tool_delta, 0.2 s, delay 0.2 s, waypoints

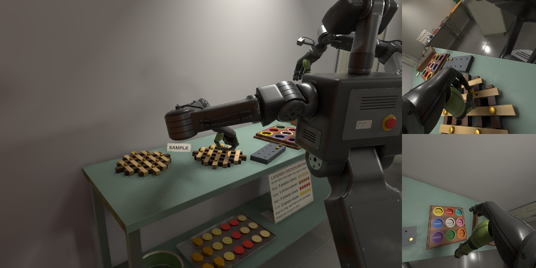R 476 156 1261, 0 100 1, -22 -1 98, 96, tips 15 -12 123, 21 106 124, 4 106 125, -13 107 122, -28 104 102. L 112 435 1055, 4 100 2, -99 4 -12, 2, tips 17 -34 106, 18 -57 108, 6 -45 63, -10 -43 56, -22 -42 51. Base. Camera 484, 0 32 95, 100 0 0

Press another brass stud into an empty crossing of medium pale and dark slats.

R500500500501500500500t500500500 L499500502500500500498t502486493i503514491m500501500r500500501l500500500 B500500500
